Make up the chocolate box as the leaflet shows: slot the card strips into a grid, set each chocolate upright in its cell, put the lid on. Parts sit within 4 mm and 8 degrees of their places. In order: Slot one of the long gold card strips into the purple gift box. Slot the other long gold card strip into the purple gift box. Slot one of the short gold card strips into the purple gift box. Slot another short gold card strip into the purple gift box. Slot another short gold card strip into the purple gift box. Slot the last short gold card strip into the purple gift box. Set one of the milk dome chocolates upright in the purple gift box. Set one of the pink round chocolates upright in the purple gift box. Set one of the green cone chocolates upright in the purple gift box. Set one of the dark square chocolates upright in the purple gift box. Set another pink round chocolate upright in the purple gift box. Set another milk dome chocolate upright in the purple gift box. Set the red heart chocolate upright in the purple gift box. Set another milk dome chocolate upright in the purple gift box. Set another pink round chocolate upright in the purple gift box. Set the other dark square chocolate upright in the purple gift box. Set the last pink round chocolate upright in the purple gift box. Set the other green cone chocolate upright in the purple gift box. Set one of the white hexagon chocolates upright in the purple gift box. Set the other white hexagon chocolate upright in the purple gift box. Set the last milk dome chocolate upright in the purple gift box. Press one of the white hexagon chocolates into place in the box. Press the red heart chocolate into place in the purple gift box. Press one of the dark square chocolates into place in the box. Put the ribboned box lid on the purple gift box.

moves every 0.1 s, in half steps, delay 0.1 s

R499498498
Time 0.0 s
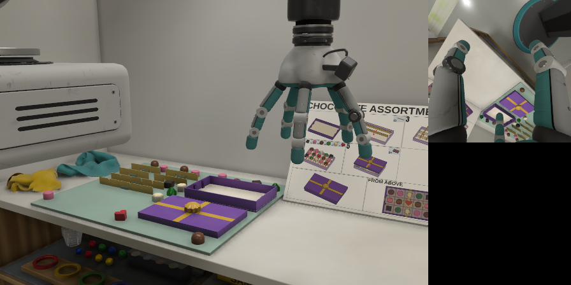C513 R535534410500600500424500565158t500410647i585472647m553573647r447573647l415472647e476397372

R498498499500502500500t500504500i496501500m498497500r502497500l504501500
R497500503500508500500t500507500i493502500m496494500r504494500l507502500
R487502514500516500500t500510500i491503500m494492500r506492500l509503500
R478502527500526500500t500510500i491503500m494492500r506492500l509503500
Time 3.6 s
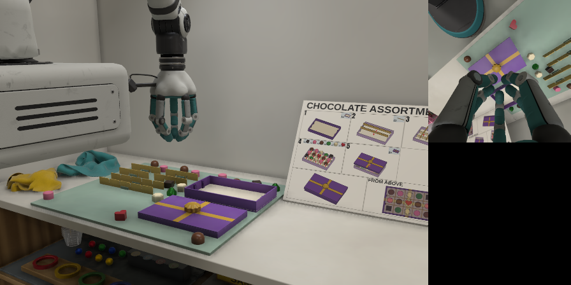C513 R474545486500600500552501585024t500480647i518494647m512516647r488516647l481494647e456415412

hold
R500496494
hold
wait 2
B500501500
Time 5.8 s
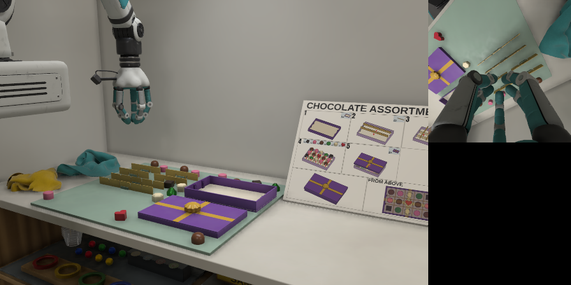C513 R436545551500600499552501585024t500480647i519494647m512516647r488516647l481494647e418414477

hold
hold
hold
hold
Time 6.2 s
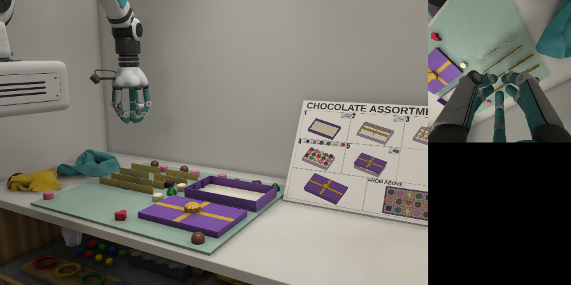C513 R436545551500600500552500585024t500480647i519494647m512516647r488516647l481494647e418414478

hold
R499500498
R501508496e500512500
R501522496e500526500
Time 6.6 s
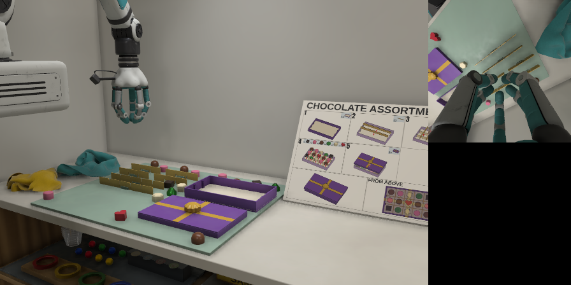C513 R436546552500600500552501585024t500480647i519494647m512516647r488516647l481494647e418415478

R501536496e501540502
R499546498e501546504
R499550498e502550506
R499546498e501548504
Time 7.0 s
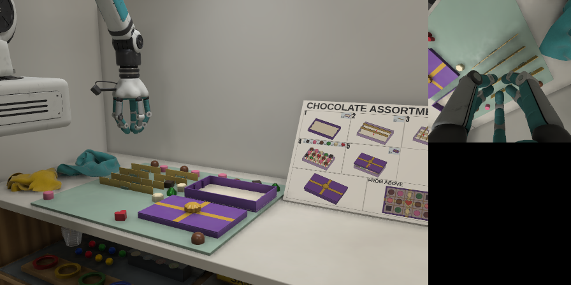C513 R436556552500600499552501585024t500480647i519494647m512516647r488516647l481494647e418424479

R501540498e501544502
R501538498e501542502
R501538496e501542502
R499538496e500542500
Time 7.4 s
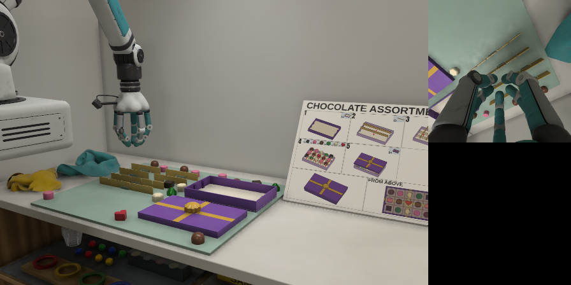C513 R436564552500600499552501585024t500480647i519494647m512516647r488516647l481494647e418431479

R499536498e500542500
R499538498e500542500
R501540498e501544502
R501540496e501544502
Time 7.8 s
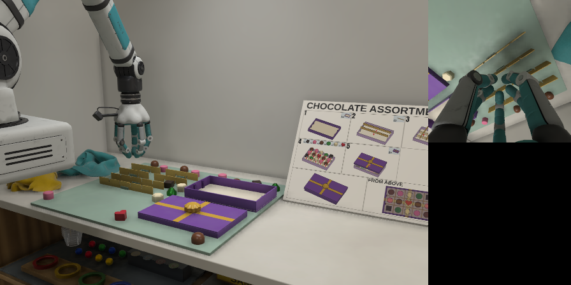C513 R436573552500600500552501585024t500480647i519494647m512516647r488516647l481494647e418440479

R501534498e499540498
R499524498e498536494
R499512498
R499502496
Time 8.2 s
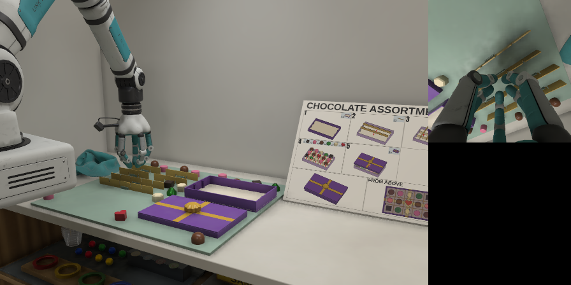C513 R436580552500600500552501585024t500480647i519494647m512516647r488516647l481494647e418449478

hold
hold
hold
R500506500
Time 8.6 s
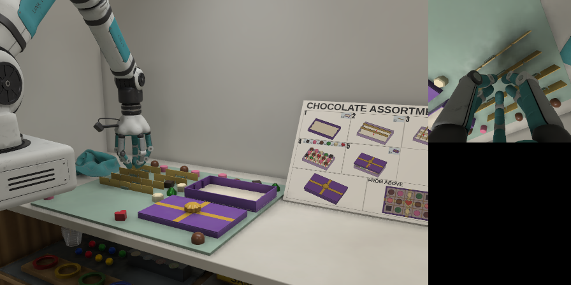C513 R436580552500600500552501585024t500480647i519494647m512516647r488516647l481494647e418449478

R500514500502500499500
R502526499
R501534498
R499538498
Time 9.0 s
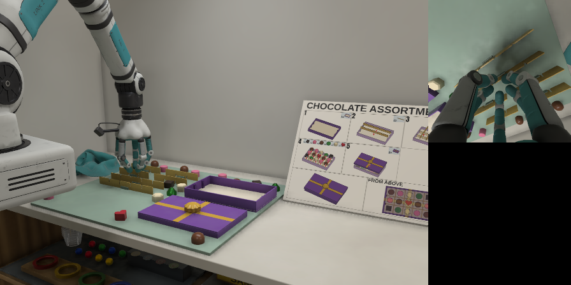C513 R436585552500600500552500585024t500480647i519494647m512516647r488516647l481494647e418452480

R499536498t500503500i498501500m499498500r501498500l502501500
R499526498t500506500i495502500m497496500r503496500l505502500
R501514496m496495500r504495500
Rt500506500i495502500m496495500r504495500l505502500
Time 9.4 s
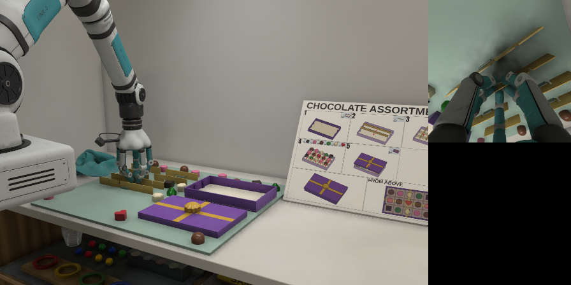C513 R436591552500600500552500585016t500485647i515495647m510513647r490513647l485495647e419455483

Rt500506500i494502500m496495500r504495500l505502500
Rt500506499i494502499m499498499r501498499l506502499
R499500498t500506499i493502499l506502499
Rt500506500i492503501l507503499
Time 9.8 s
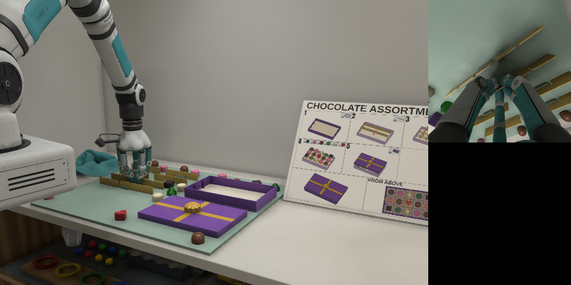C513 R436591552500600500552500585009t500490647i512496648m508512648r492512648l488496648e419455483

Rt500506499i491503501l508503501
Rt500503498i491503499m498497499r502497499l509503500
Rt500506496i491502493m496493497r504493497l508502494
Rt500506496i492502492m496493496r504493496
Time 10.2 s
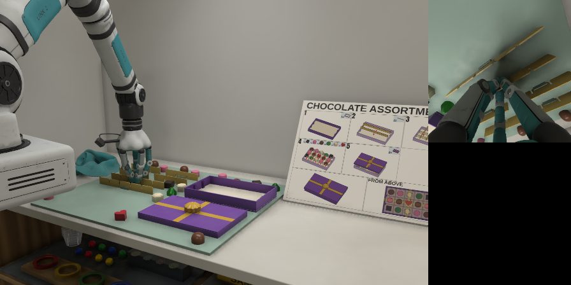C513 R436591552500600500552500585010t500490648i509498651m508512648r492512648l490498651e419455483

R501500498
R501490498t500505497i493503494
R501476496l506502496
R503458495t500504497
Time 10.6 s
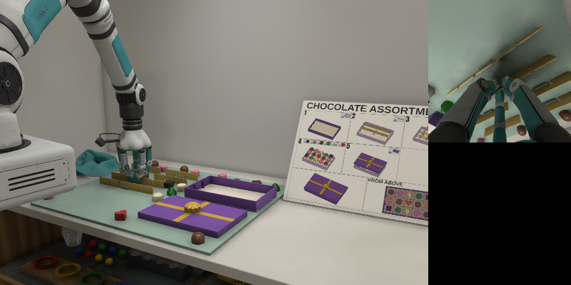C513 R436590552500600500552500585007t500491647i510497649m507511647r493511647l490497648e419455483

R511448493i493503495
R533460485l506503496
R560478475
R584492467i494504496
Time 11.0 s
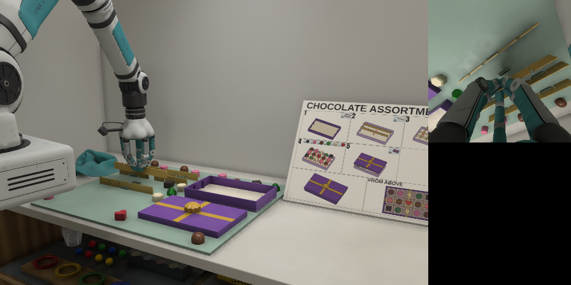C513 R441582550500600500552500585007t500491647i510497648m507511647r493511647l490497648e419450479

R597496461l505503496
R602498458
R602498458
R602498458
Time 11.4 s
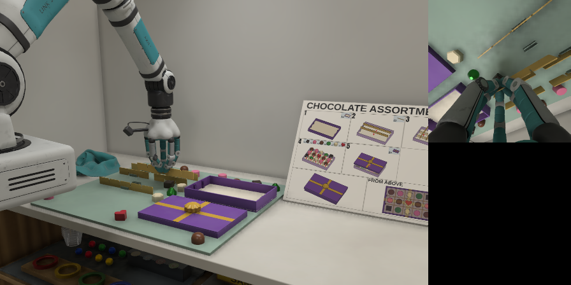C513 R462582543499600500552500585007t500491647i510497648m507511647r493511647l489497647e429450475

R602498458t500503498
R602498458i495504496l505503497
R602498458
R602498458
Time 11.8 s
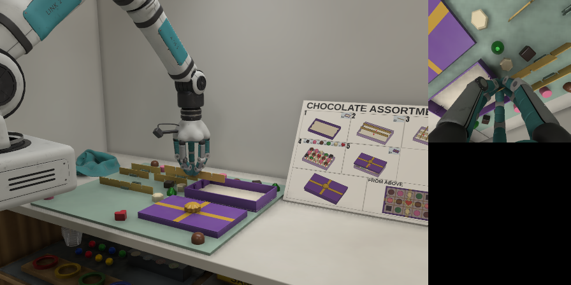C513 R484582534499600500552500585008t500491646i510497648m507511647r493511647l489497647e439452471

R601498460t500503498l504504497
R593500462
R582500465i495505497
R553502475t500503498
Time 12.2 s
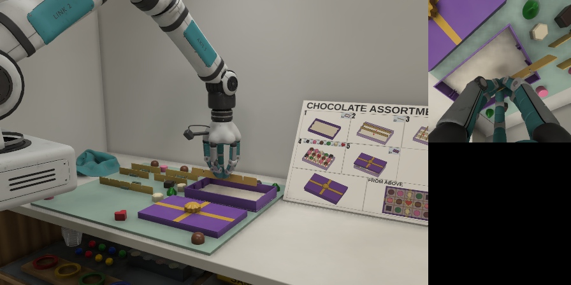C513 R507582526499600500552500585008t500491646i510497648m507511647r493511647l489497647e451457467

R527502486
R509502495
R503498497
Ri496505497
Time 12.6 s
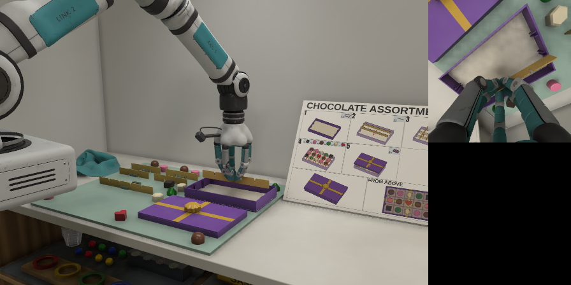C513 R511582524500600500552500585008t500491646i510497648m507511647r493511647l489497647e453458466

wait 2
R500500500l503504497
R498504501500498500500
R498510499
R499514498
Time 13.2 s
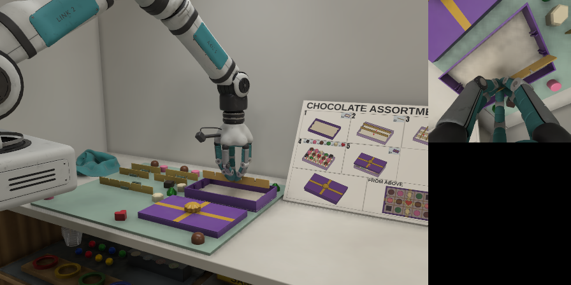C513 R511583525500600500551500586008t500491646i510497648m507511647r493511647l489497647e453459467

R499518498
R499520498t500502498
R499520496i497505497
R499518496
